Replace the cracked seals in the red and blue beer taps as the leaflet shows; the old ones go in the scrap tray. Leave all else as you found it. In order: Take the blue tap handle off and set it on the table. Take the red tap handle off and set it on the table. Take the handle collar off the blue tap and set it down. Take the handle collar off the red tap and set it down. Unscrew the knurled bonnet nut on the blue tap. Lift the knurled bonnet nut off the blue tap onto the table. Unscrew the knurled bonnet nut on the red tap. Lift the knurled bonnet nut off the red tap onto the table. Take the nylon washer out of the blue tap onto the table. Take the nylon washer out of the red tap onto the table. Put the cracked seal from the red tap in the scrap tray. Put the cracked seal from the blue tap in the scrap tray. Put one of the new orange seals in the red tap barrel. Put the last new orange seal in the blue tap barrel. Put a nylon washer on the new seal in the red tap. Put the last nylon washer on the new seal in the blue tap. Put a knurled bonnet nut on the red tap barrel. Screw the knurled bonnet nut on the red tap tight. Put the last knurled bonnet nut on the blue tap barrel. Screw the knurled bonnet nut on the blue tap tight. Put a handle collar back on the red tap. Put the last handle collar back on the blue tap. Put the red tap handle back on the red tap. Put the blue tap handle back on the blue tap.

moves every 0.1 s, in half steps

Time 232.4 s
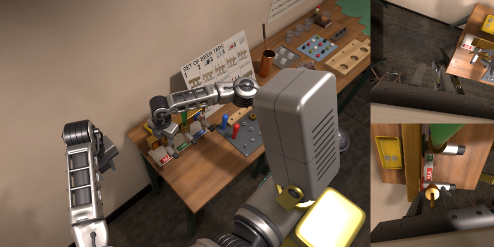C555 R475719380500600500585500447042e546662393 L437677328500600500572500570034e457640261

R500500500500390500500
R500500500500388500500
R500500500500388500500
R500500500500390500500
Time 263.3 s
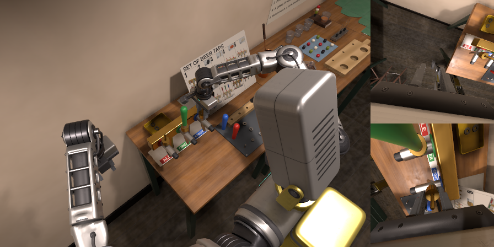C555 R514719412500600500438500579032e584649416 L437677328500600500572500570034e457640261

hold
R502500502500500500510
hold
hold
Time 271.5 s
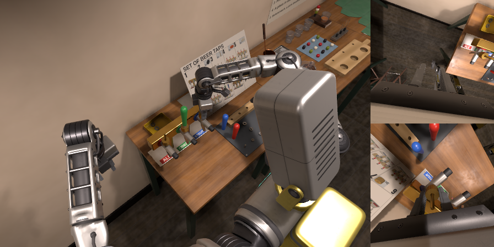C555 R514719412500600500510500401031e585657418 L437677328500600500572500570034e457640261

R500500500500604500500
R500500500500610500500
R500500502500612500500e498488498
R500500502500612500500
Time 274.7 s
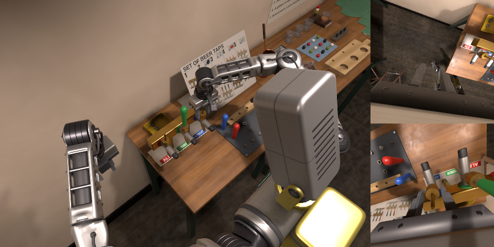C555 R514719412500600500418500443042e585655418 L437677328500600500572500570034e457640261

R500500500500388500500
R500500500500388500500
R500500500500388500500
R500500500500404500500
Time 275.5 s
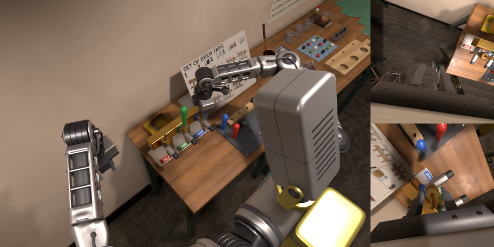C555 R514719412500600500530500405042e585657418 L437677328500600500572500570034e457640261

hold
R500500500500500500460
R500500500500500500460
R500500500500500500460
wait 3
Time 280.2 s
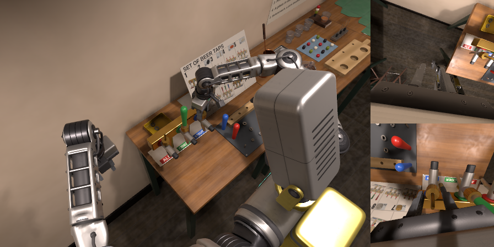C555 R514719412500600500456500410042e585655418 L437677328500600500572500570034e457640261

R500500500500388500500
R500500500500392500500
R500500500500418500500
R500500500500448500500
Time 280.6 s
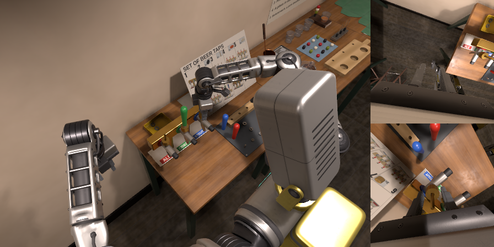C555 R514719412500600500518500402042e585658418 L437677328500600500572500570034e457640261

R500500500500474500500
hold
hold
R500500500500500500460
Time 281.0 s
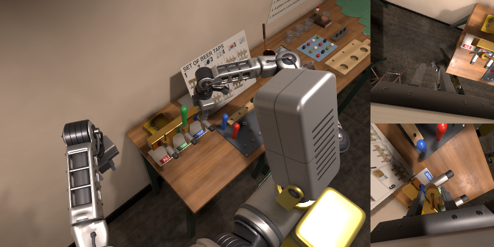C555 R514719412500600500530500404039e585658418 L437677328500600500572500570034e457640261

R500500500500500500460
R500500500500500500468
hold
R500500500500504500500
R500500500500516500500
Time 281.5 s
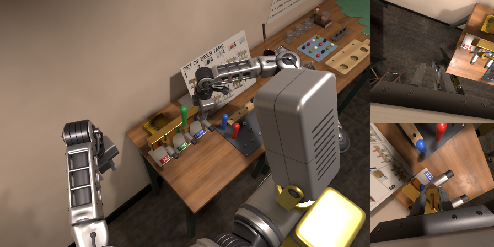C555 R514719412500600500527500404032e585658418 L437677328500600500572500570034e457640261

R500500500500536500500e500490498
R500500500500568500500
R500500500500596500500
R500500500500608500500
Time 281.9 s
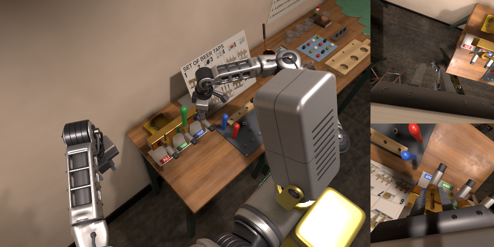C555 R514719412500600500483500402032e585656418 L437677328500600500572500570034e457640261

R500500502500612500500
R500500502500612500500
R500500502500612500500e498488498
R500500502500612500500
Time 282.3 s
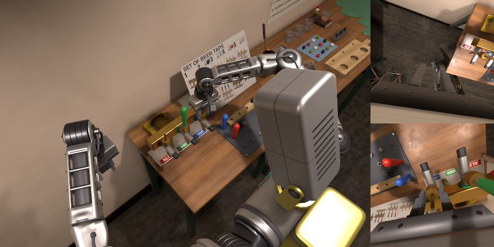C555 R514719412500600500411500455032e585655417 L437677328500600500572500570034e457640261

R500500502500612500500
R500500502500612500500
R500500502500612500500e499486496
R502500502500614500500
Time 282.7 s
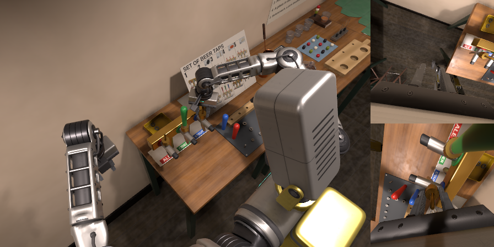C555 R514719412500600500406500534032e585652417 L437677328500600500572500570034e457640261

R502500500500610500500
R500500500500584500500
R500500500500556500500
R500500500500530500500
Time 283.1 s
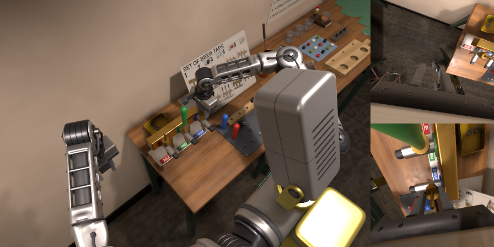C555 R514719412500600500436500577032e584651416 L437677328500600500572500570034e457640261

hold
hold
R500500500500502500511
hold
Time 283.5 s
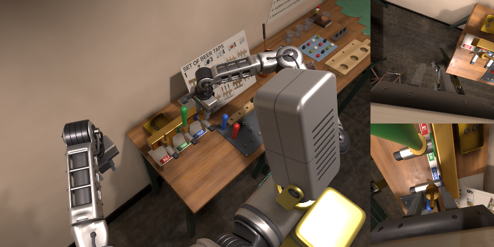C555 R514719412500600500438500578043e584650416 L437677328500600500572500570034e457640261

hold
hold
R500498500
R500486500
R502472502500494502500
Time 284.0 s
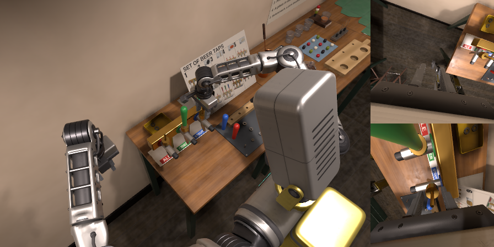C555 R514717412500600500438500578043e585650416 L437677328500600500572500570034e457640261

R514466513500484500500
R531472522500474500500
R544488528500466500500
R554502530500464500500e553498509
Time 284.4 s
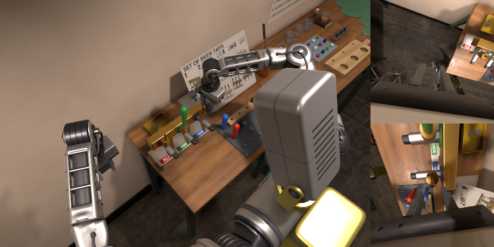C555 R521713417500600500423500564043e591649417 L437677328500600500572500570034e457640261

R557514524500464500500e555506510
R558522518500464500500e555514510
R556528514500462498500
R557532510500462500500
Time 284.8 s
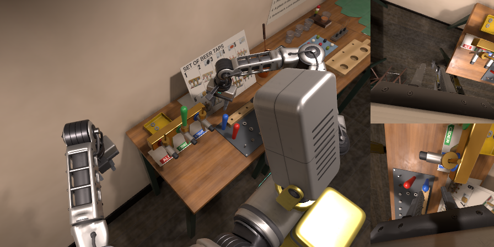C555 R532717421500600500410500544043e603651419 L437677328500600500572500570034e457640261

R556534506500464500500
R556534504500464500500
R555534501500464498500
R553536499500464498500
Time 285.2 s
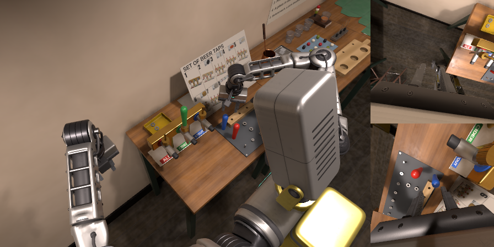C555 R545725421500600500401500514043e615656419 L437677328500600500572500570034e457640261

R551538497500462500500
R551540497500462500500
R551540497500464500500
R551540497500464500500
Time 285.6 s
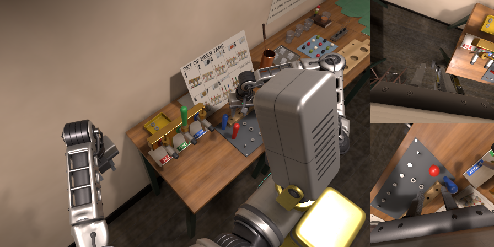C555 R557734420500600500401500486043e625661418 L437677328500600500572500570034e457640261

R549542496500464500500
R549542496500464500500
R547544496500464500500
R545544498500462500500
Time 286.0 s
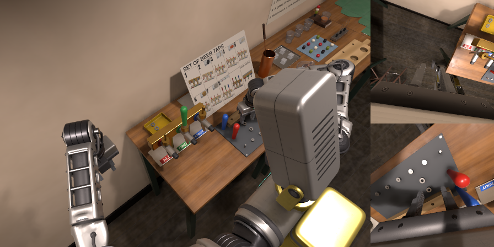C555 R567743419500600500408500460043e635665415 L437677328500600500572500570034e457640261

R543548497500462500500
R539550499500464500500
R526548500500470500500
R516542503500478498500
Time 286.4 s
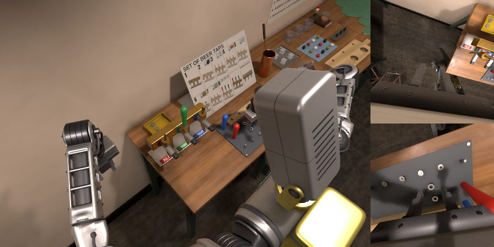C555 R574754419500600500421500439043e640669413 L437677328500600500572500570034e457640261

R506524501500486498500
hold
R500500500
hold
R500500500500502502493
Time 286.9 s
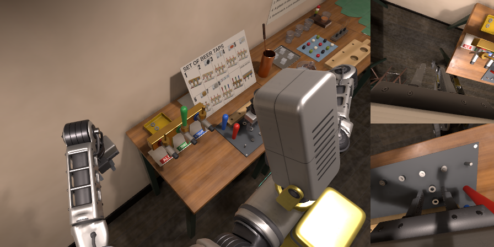C555 R575756419500600500424500435043e639670413 L437677328500600500572500570034e457640261

R502508500
R502516500500500500500
R500524500
R500524500
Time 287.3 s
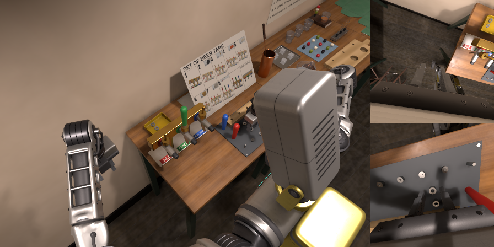C555 R575759419500600500423500436036e638670413 L437677328500600500572500570034e457640261

R500520500
R500514500
R500508500
hold
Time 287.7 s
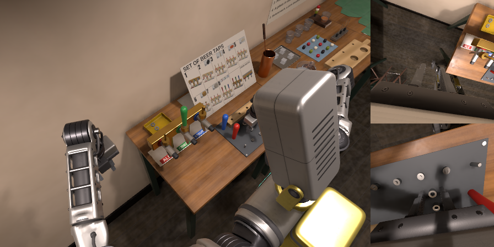C555 R575762419500600500423500436036e637671414 L437677328500600500572500570034e457640261

R500500500
hold
R500500500500500500464
hold
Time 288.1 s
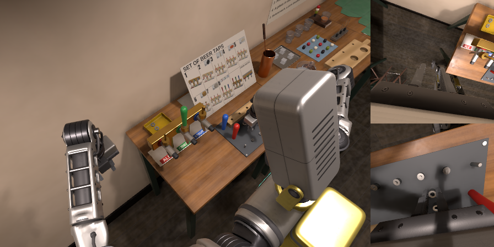C555 R575762419500600500423500436017e637671414 L437677328500600500572500570034e457640261

hold
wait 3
R500496500
R500484500500498500500
R496466497500494500500
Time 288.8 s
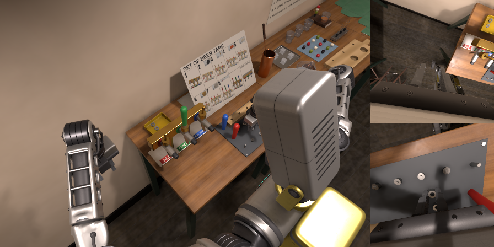C555 R575761419500600500424500435017e638671414 L437677328500600500572500570034e457640261

R488444490500482500500
R479428480500470500500
R468426472500464500500
R461428467500462500500
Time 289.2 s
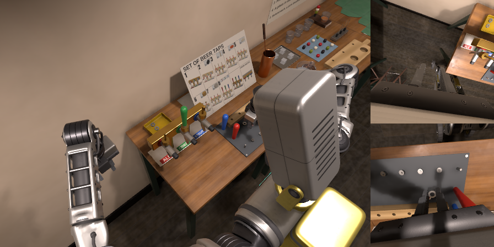C555 R571747416500600500437500422017e639668413 L437677328500600500572500570034e457640261

R455432464500462500500
R452436463500464500500
R450438463500464500500
R446440462500462500500
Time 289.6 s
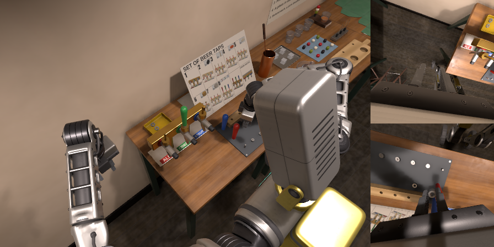C555 R560732408500600500461500408017e631663417 L437677328500600500572500570034e457640261

R444444462500462500500
R441446464498464500500
R439448465498464500500
R435448466500464500500e424460503
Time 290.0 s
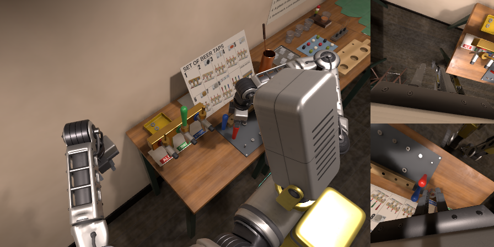C555 R549722401500600500485500401017e617657419 L437677328500600500572500570034e457640261

R432450468500462500500
R432452468500462500500
R430456470500464500500
R428458471500464500500
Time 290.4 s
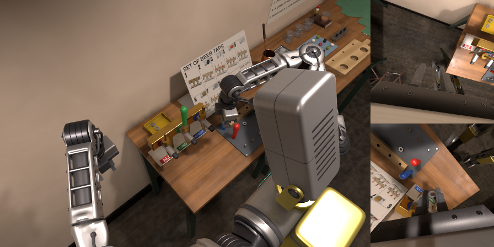C555 R535711394501600500513500401017e600650419 L437677328500600500572500570034e457640261

R426460471500462502500
R426462473500462502500
R423466475500464500500
R421468476500464500500
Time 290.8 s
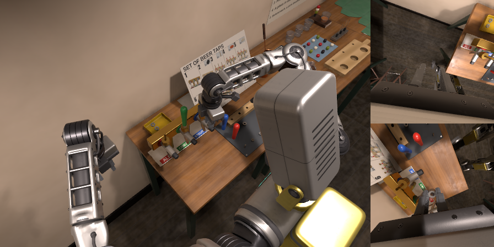C555 R517702387500600500543500410017e583647415 L437677328500600500572500570034e457640261

R419472478500464502500
R418474480500462502500
R416480481500462500500
R416484483502464500500
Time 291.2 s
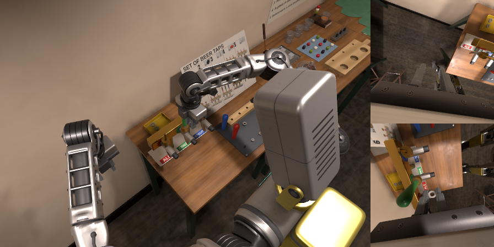C555 R501697384500600499564499423017e566646407 L437677328500600500572500570034e457640261

R413492485502464502500
R415500487500462502500
R422516491500464502500
R436528495500470502500
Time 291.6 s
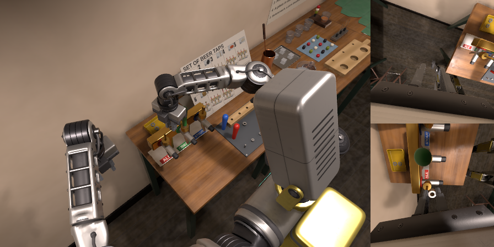C555 R481696380500600499584499446017e551649395 L437677328500600500572500570034e457640261

R462538499502480500500
R484538501502488500500
R496524501
R500508500
